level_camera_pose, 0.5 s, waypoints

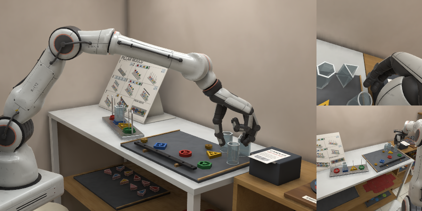R 257 457 1390, 2 100 0, 99 -2 12, 56, tips 21 28 177, 34 104 178, 9 105 178, -14 57 94, -30 56 84. Base. Camera 1350, 0 24 97, 100 0 0
R564614597502600500599498512056t500500500i500500500m500500500r500500500l500500500 B500500500

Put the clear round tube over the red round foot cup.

R564618597503600500599497512040t500507500i500489500m500491500
